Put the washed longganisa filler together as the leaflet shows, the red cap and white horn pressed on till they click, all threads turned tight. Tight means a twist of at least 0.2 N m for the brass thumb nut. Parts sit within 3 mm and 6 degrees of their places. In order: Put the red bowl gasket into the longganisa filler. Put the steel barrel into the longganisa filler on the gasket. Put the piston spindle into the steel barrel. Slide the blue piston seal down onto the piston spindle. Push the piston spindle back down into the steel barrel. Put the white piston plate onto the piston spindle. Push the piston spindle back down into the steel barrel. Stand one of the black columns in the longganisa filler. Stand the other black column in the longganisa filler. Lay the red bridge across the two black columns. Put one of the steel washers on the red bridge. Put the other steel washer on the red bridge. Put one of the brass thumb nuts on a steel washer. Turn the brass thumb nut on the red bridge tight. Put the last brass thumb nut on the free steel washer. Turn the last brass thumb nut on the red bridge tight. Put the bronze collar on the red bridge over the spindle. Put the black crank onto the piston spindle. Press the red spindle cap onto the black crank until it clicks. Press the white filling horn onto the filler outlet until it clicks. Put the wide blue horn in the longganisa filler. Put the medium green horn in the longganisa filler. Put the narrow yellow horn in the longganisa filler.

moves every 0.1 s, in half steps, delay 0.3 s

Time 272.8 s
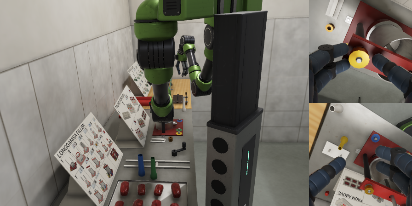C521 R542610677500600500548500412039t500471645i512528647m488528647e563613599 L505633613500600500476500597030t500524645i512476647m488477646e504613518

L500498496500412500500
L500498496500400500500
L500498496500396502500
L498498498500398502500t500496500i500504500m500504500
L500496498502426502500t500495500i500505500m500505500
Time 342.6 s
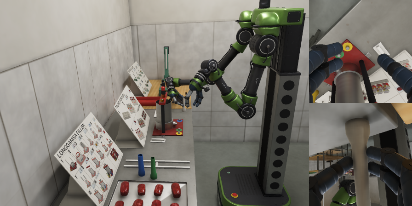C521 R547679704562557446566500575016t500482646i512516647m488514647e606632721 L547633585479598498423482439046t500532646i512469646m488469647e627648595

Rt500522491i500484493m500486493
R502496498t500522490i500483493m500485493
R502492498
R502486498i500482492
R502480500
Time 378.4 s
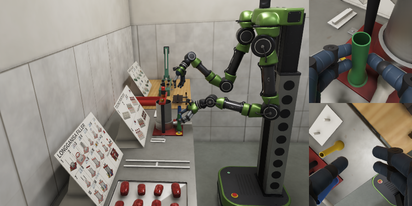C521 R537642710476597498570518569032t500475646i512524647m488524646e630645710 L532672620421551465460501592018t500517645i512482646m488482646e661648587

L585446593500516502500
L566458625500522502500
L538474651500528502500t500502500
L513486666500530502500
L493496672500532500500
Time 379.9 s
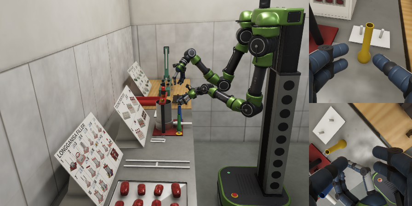C521 R537637710477597498570518569032t500475646i512524647m488524646e625644711 L535666686413549499500501600032t500525645i512476646m488476646e639649601

hold
hold
hold
hold
R502498496
hold
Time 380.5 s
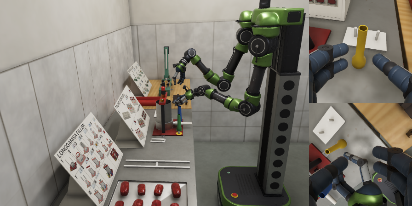C521 R537637710477597498570518569032t500475646i512524647m488524646e625644711 L531668687413549503503500600032t500525645i512476646m488476646e637649604

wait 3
L486508500
L470516502
L454524501
L448528501
L452524501
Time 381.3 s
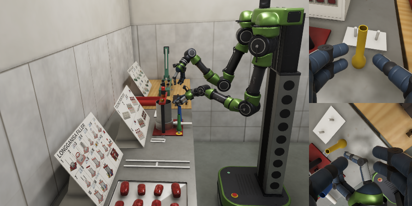C521 R537637710477597498570518569032t500475646i512524647m488524646e625644711 L531668687413549503503500600032t500525645i512476646m488476646e637649604

L462522499
R502498498
L490506498
hold
L500498500t500496500i500503500m500503500
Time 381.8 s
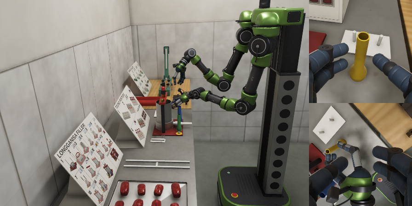C521 R537637710477597498570518569032t500475646i512524647m488524646e625644711 L521673688413549502503500600032t500525645i512476646m488476646e631648608

Lt500495500i500504500m500504500
Lt500495500
Lt500495500i500504500m500504500
Lt500495500i500504500m500504500
Lt500495500m500504500
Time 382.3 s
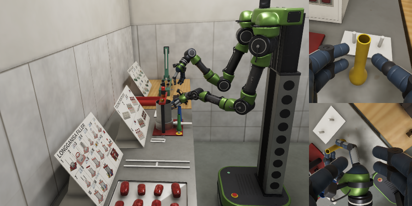C521 R537637710477597498570518569032t500475646i512524647m488524646e625644711 L520674688413549502503500600027t500522645i512478646m488478646e631647608

Lt500495500i500504500m500504500
Lt500495500i500504500m500504500
Lt500495500m500504500
Lt500500499i500501500m500501500
Lt500496498i500502499m500502499
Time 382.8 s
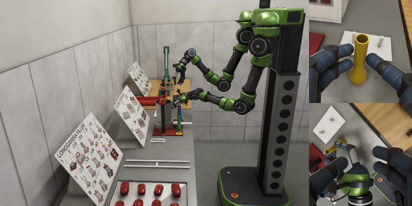C521 R537637710477597498570518569032t500475646i512524647m488524646e625644711 L520674688413549503503500600015t500515645i512483646m488483646e631647608

Lt500492496i500505498m500505498
Lt500489495i500507497m500508497
L502492498t500490496
L502486498i500507497
L502480500i500507498
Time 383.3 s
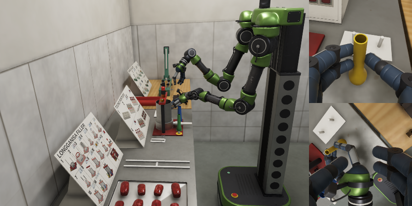C521 R537637710477597498570518569032t500475646i512524647m488524646e625644711 L520674688413549503503500600011t500513645i512485646m488485646e631647608

L502478500
L502482500
hold
hold
hold
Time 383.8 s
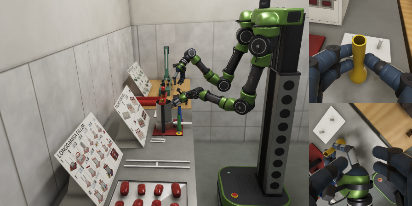C521 R537637710477597498570518569032t500475646i512524647m488524646e625644711 L520672688413549503503500600010t500512644i512485646m488485646e631647608

hold
L498484480
L495464462498502500500
L501430436498508500500
L513400420498516500500
L529384404498522498500
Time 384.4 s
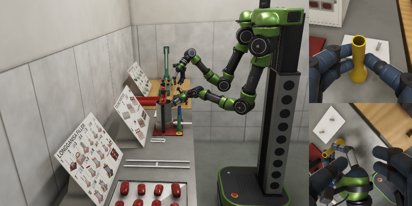C521 R537637710477597498570518569032t500475646i512524647m488524646e625644711 L520670687413549503503500600010t500512644i512485646m488485646e631647608

L540378393498526498500
L548384381496526498500
L550390373496526500500
L550400365496526500500
L546408359496524500500t500492497m500508497
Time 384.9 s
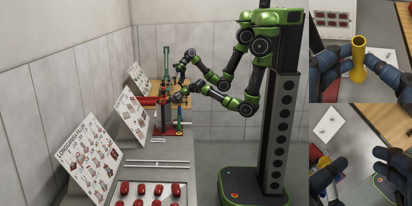C521 R537637710477597498570518569032t500475646i512524647m488524646e625644711 L523653672414550511513501599009t500512644i512485646m488485646e636649601

L544418353496524498500
L540428347496524498500
L534442340496526498500
L526458336496528498500
L512490336496530498500
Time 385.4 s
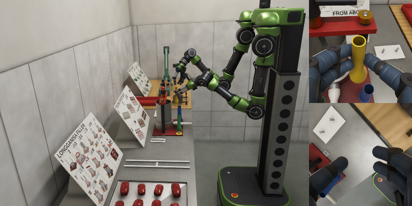C521 R537637710476597498570518569032t500475646i512524647m488524646e625644711 L532633647417551525530503595009t500512644i512485646m488485646e643650595

L498528346494532496500
L484580380496530496500
L475620422496526496500
L473642462498518498500
L478644488
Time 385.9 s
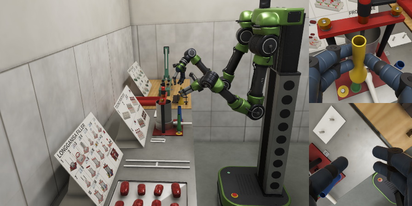C521 R537637710476597498570518569032t500475646i512524647m488524646e625644711 L536628614425553541550505586009t500512644i512485646m488485646e636649592

L486628500
L492608504
L496588504
L500572502
L502548500
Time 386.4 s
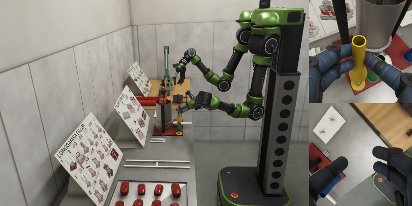C521 R537637710477597498570518569032t500475646i512524647m488524646e625644711 L532652607430554548559505581009t500512644i512485646m488485646e638649592

hold
hold
Lt500493498i500508497m500508497
hold
hold
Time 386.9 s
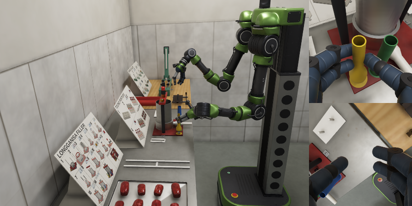C521 R537637710477597498570518569032t500475646i512524647m488524646e625644711 L531666607430554547559505581009t500512644i512485646m488485646e641649593

L502504502
L502510502
L502516502
L502518502
L502518502
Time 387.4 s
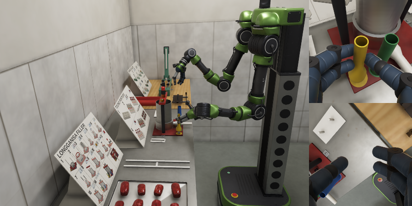C521 R537637710477597498570518569032t500475646i512524647m488524646e625644711 L531666607430554547559505581010t500513645i512486646m488486646e641650593

L502518500
hold
hold
hold
hold
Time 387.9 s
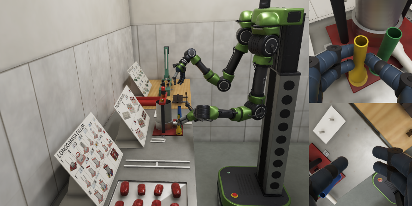C521 R537637710477597498570518569032t500475646i512524647m488524646e625644711 L531670608430554547559505581009t500513645i512486646m488486646e641650593

L502506500
L502510500t500493497i500504498m500505498
L502510502t500498499i500502499m500502499
Lt500501500i500499500m500499500
Lt500502500i500498500m500498500
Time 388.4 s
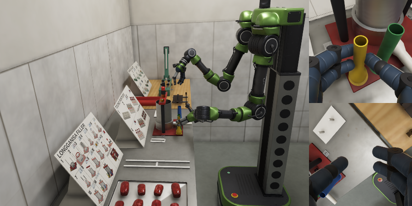C521 R537637710477597498570518569032t500475646i512524647m488524646e625644711 L531671608430554547559505581009t500513645i512486646m488486646e641650593

L502500500t500503500i500497500m500497500
Lt500504500i500496500m500496500
Lt500508500i500493500m500493500
Li500496501m500496501
Li500497501
Lm500499501
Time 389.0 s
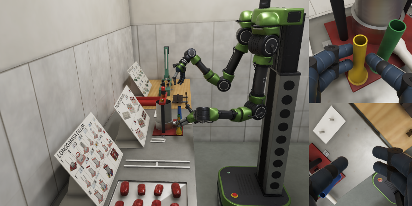C521 R537637710477597498570518569032t500475646i512524647m488524646e625644711 L531672608430554547559505581018t500517645i512482646m488482646e641650593

L504496498
L516488490
L532476478t500504500i500496500m500496500
L553458461498496502500t500511500i500489500m500489500
L567444439498488504500t500511500
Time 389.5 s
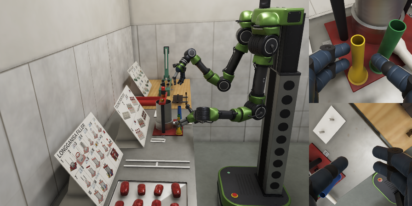C521 R537637710477597498570518569032t500475646i512524647m488524646e625644711 L531672608430554547559505581028t500523645i512478647m488478647e641650593

L565442409496472508500
L552446385494456512500
L536454373492448516500
L526460372492446516500
L520466384494452514500
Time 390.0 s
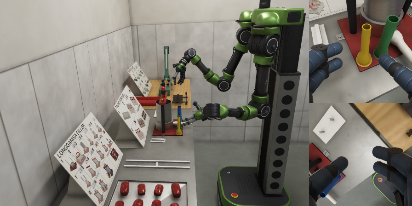C521 R537637710477597498570518569032t500475646i512524647m488524646e625644711 L541664597425553541552508585049t500534645i512468647m488468647e648650596

L516472400494460512500
L513476418494470510500
L511482436496478508500
L509486458498486504500
hold
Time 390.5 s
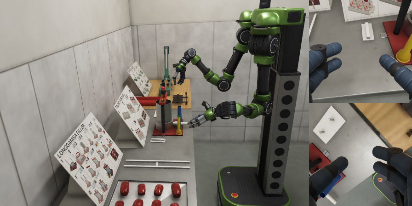C521 R537637710477597498570518569032t500475646i512524647m488524646e625644711 L546656573412547512522515596050t500534645i512467647m488467647e655649603

hold
hold
hold
hold
hold
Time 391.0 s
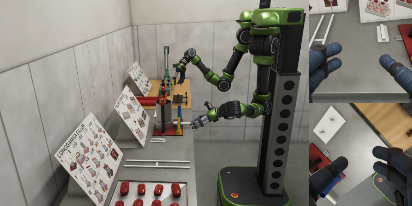C521 R537637710477597498570518569032t500475646i512524647m488524646e625644711 L547654566411545505514517598050t500534645i512467647m488467647e654649604

hold
hold
hold
hold
hold
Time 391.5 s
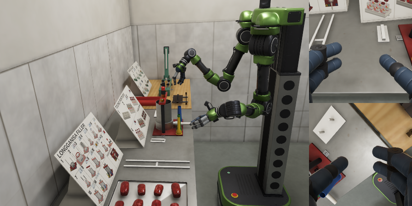C521 R537637710477597498570518569032t500475646i512524647m488524646e625644711 L547654566411545505513517598050t500534645i512467647m488467647e654649604

hold
hold
hold
hold
hold
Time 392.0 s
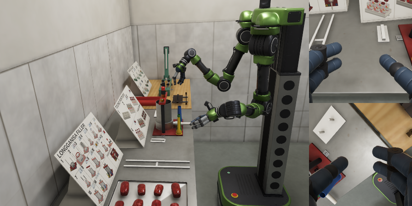C521 R537637710477597498570518569032t500475646i512524647m488524646e625644711 L547654566411545505513517598050t500534645i512467647m488467647e654649604

done
